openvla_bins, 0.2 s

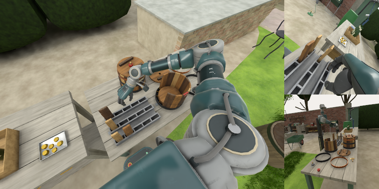R -99 47 671, 1 54 84, -80 50 -32, 32, tips 15 23 124, 23 70 126, 6 70 125, -10 40 66, -22 39 59. Base. Head -31 58. Camera 836, 0 -53 -85

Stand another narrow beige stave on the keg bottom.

106 156 111 129 94 74 84 128 128 128 128 128 128 128 128 128 128 128 128 128 128 128 128 128 128 128 128
